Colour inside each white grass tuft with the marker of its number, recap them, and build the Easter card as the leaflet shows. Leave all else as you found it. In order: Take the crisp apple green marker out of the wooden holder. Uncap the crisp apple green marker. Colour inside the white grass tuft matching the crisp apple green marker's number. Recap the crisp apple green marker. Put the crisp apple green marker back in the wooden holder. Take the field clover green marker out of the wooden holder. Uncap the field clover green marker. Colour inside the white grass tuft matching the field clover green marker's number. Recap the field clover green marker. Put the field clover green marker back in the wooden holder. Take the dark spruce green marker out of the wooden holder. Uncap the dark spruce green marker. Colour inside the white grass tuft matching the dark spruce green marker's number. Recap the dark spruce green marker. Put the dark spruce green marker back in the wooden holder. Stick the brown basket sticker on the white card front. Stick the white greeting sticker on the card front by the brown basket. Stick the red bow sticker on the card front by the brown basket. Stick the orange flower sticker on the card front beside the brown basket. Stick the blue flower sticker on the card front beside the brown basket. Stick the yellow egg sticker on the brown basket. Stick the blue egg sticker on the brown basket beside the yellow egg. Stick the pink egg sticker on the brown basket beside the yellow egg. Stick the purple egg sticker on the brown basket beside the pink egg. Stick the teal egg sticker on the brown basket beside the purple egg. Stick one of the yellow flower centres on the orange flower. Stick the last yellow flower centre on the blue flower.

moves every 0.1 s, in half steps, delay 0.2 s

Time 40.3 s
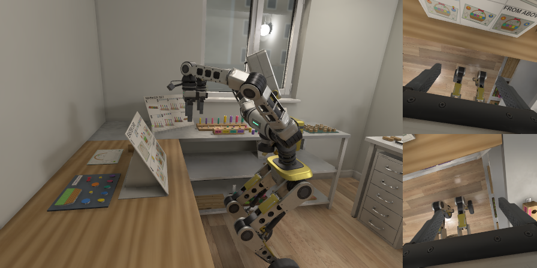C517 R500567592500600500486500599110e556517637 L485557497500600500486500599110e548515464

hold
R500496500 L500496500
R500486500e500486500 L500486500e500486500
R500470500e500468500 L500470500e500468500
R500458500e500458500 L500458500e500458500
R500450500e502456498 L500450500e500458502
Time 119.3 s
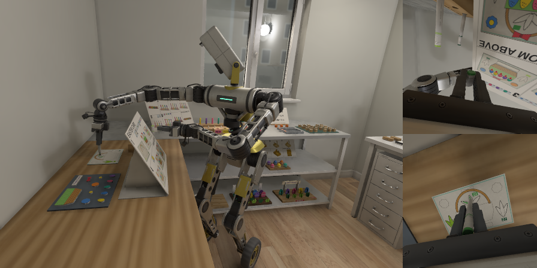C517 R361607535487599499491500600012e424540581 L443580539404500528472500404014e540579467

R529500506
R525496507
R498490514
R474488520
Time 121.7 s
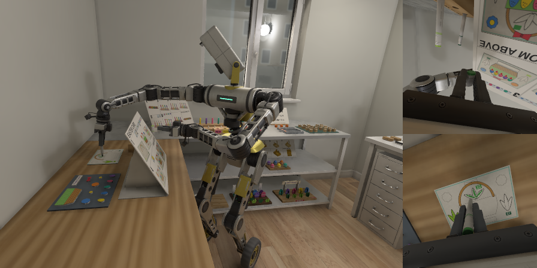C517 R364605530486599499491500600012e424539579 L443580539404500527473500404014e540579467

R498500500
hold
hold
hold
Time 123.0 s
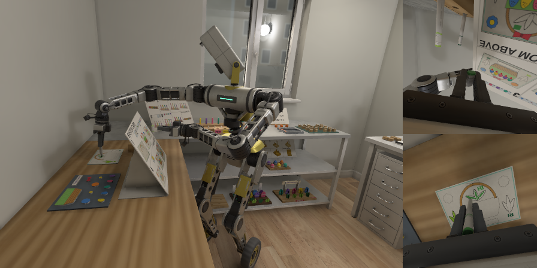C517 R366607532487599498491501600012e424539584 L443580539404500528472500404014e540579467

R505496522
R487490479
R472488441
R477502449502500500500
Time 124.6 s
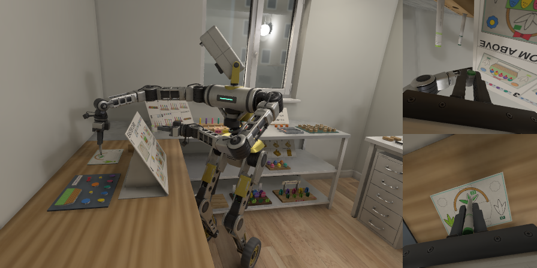C517 R360606535488599499491500600012e424540577 L443580539404500527473500404014e540579467

R522504499
R529504502
R531504506
R531500508e502488534
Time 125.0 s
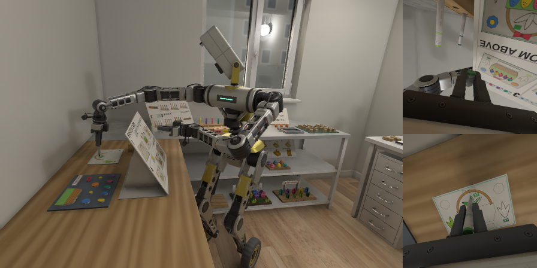C517 R362607534487599499491500600012e424540581 L443580539404500528472500404014e540579467

R523494507
R482490500
R447490497
R457502496
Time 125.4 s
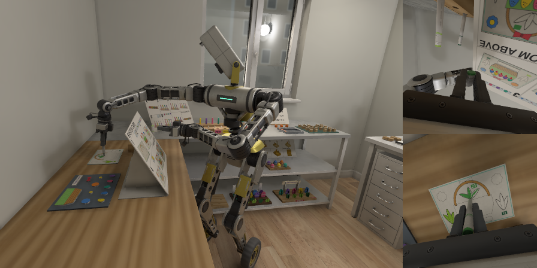C517 R367606536487599499491500600012e424539584 L443580539404500528472500404014e540579467

R486514500
R507512505
R519506510
R529504508
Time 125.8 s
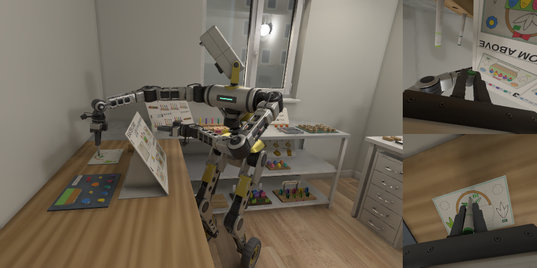C517 R360607535488599499491500600012e424540579 L443580539404500528472500404014e540579467

R531502506
R531500504
R523494507
R488490520
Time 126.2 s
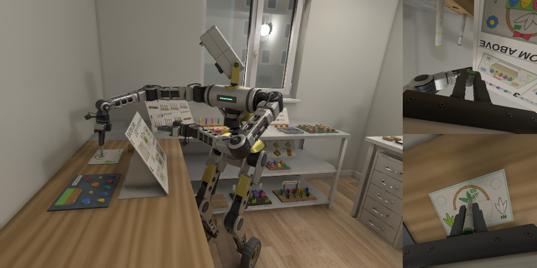C517 R366607536487599499491500600012e424539586 L443580539404500528472500404014e540579467

R456490530
R462502521
R487514506
R505512489
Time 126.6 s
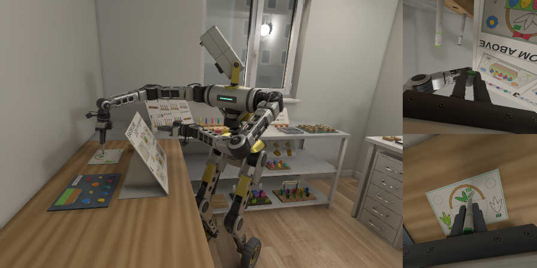C517 R362606541488599499491500600012e424539585 L443580539404500527473500404014e540579467

R512504480
R519504475
R521502477
R521500477
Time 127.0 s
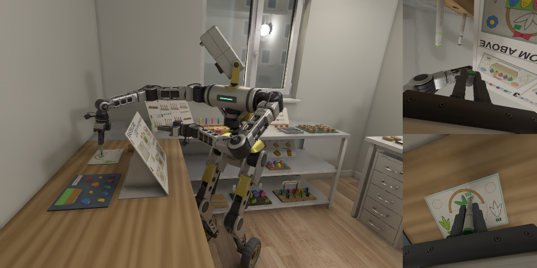C517 R363607538487599500491499600012e424539584 L443580539404500528472500404014e540579467

R516494484
R490490517
R462488549
R467502543
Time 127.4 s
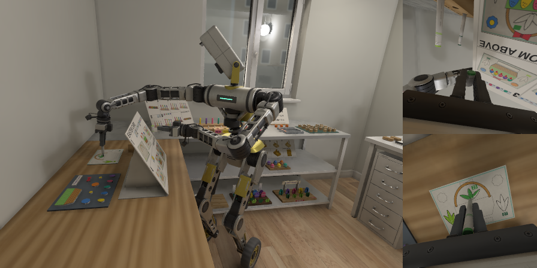C517 R366606535488599499491500600012e424539585 L443580539404500528472500404014e540579467

R490514513
R507512495
R517506490
R521504487
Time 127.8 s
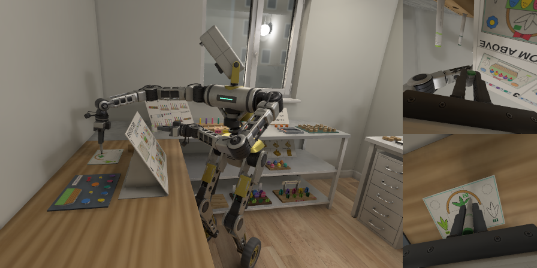C517 R362607541488599499491500600012e424540586 L443580539404500528472500404014e540579467

R522504483
R519504479
R517502478
R519498475
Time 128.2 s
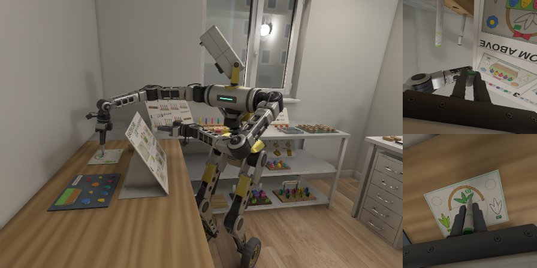C517 R365607538487599499491499600012e424539587 L443580539404500528472500404014e540579467

R517492478
R506476483
R494460487e499482490
R495454474e499478474
